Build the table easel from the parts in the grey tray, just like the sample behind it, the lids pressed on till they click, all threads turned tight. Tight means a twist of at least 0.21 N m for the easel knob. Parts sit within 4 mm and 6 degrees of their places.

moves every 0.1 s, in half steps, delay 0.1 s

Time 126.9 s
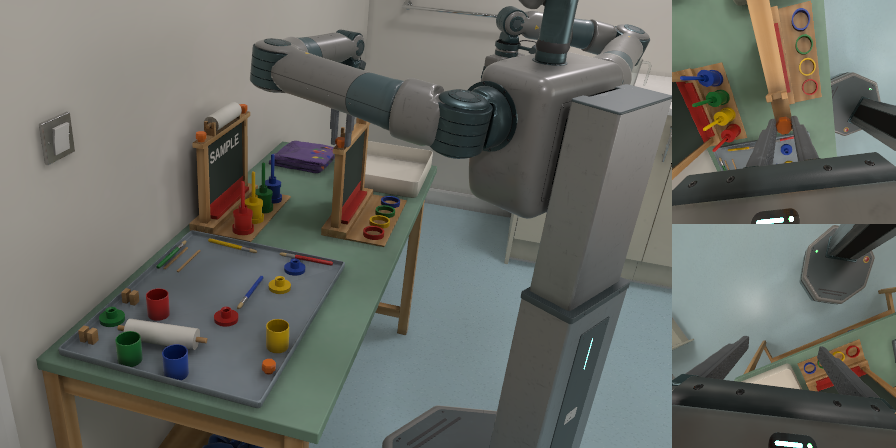C527 R624637717500600500424500435128e708582718 L511652679499600499594500466029e472581605

hold
L501500498500492500500
L501500498500452500500
L501498498500408500500
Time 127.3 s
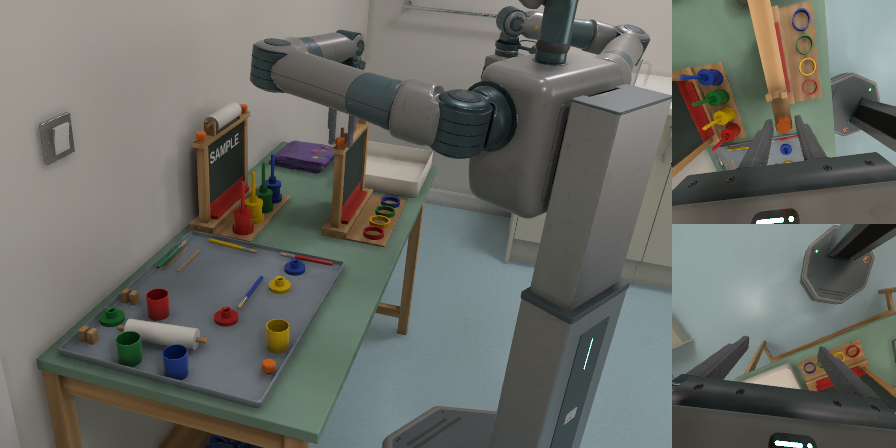C527 R624637717500600501424500435128e708582718 L511652679499600499595500468041e472581605

L499498496500372500500e500496500
L499498496502360501500
L499498496502356501500e502486501
L501498498500356500500
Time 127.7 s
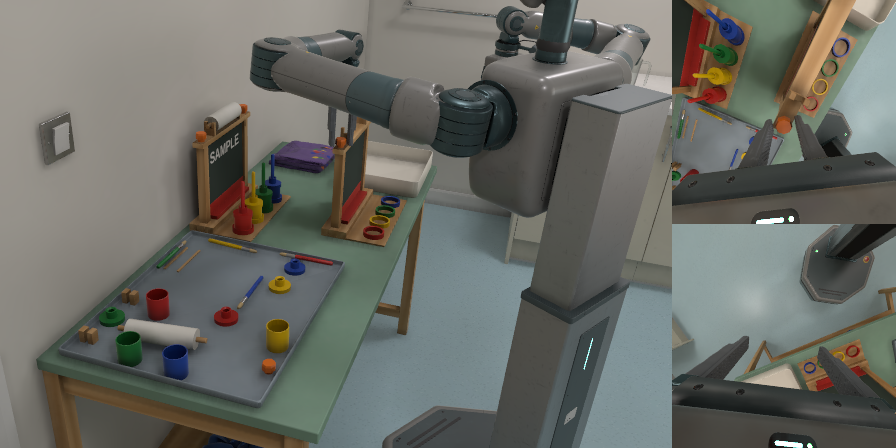C527 R624637717500600501424500435128e708581718 L511652679500600499593500537041e472580604

L501498498500356500500
L501498498500356500500e502490501
L501498498500356500500
L499498497500356500500
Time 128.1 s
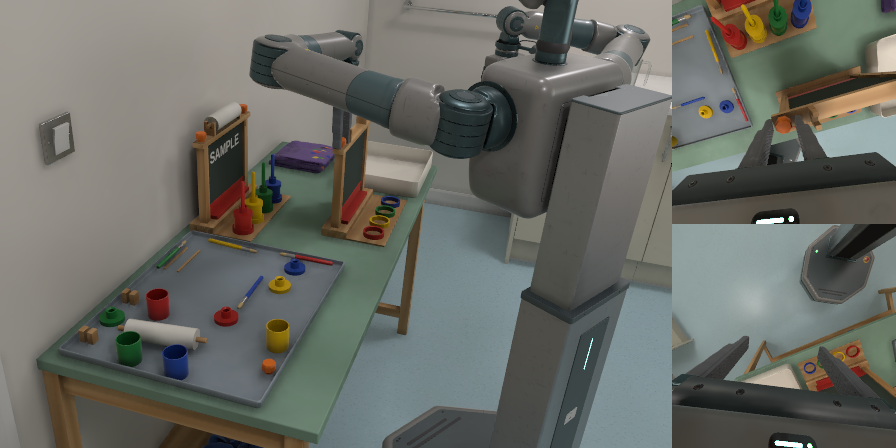C527 R624637717500600500424500435128e708582718 L511652679501600499534501594041e472579604

L499498496500356500500e502488501
L499498496500356500500
L501498498500356500500
L501498498500356500500e502490501
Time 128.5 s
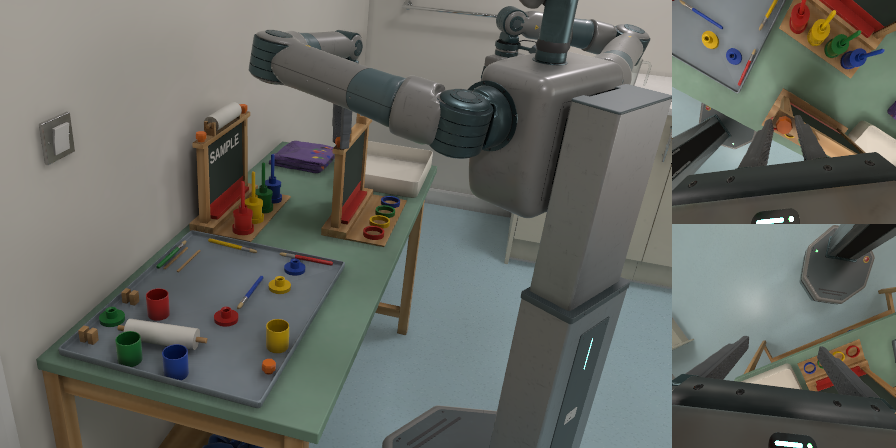C527 R624637717500600501424500435128e708581718 L511652679501600500452501588041e472576604

L501498498500356500500
L499498497500356500500e504484501
L499498496500356500500
L499498496500356500500
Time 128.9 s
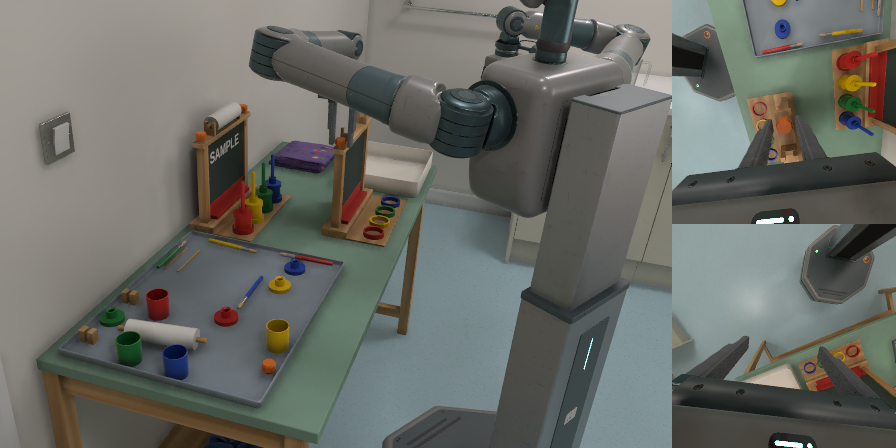C527 R624637717500600500424500435128e708581718 L511652679501600501402500522041e472574604

L501498496500356500500e507482505
L499498497500356500500
L499498497500356500500
L499498496500356500500e507484505
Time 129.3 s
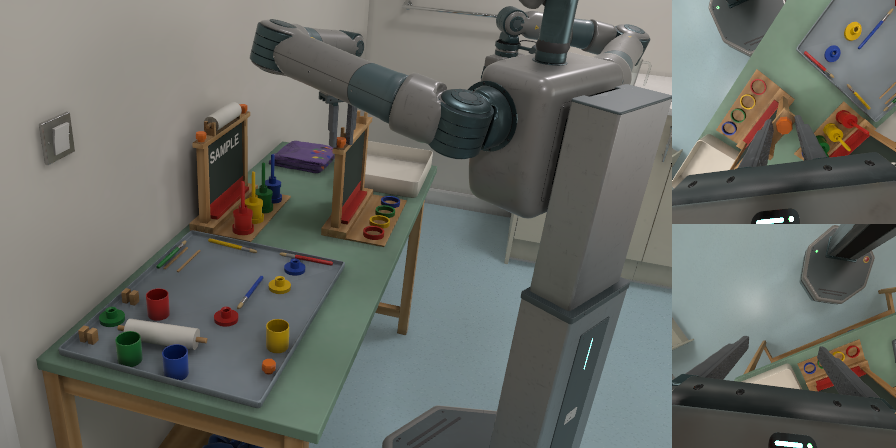C527 R624637717500600500424500435128e708582718 L511652679499600501419500442041e473571604

L501498496500356500500
L501498498502356501500
L499498496500356500500e510480508
L499498497500362500500
